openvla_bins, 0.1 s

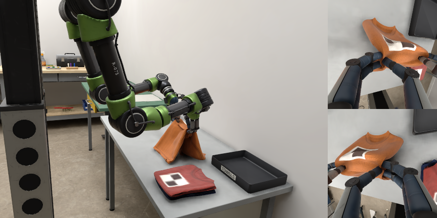R 127 97 1203, -1 79 61, 37 57 -74, 0, tips 0 -8 143, 12 7 144, -12 8 145. L 71 60 1325, 26 97 3, 40 -8 -91, 0, tips 0 8 143, 12 -9 145, -12 -8 145. Base. Camera 1372, 5 -96 -27

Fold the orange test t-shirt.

129 121 125 131 131 126 0 128 128 128 128 128 128 128 128 128 129 121 126 128 128 123 0 128 128 128 128 128 128 128 128 128 128 128 128
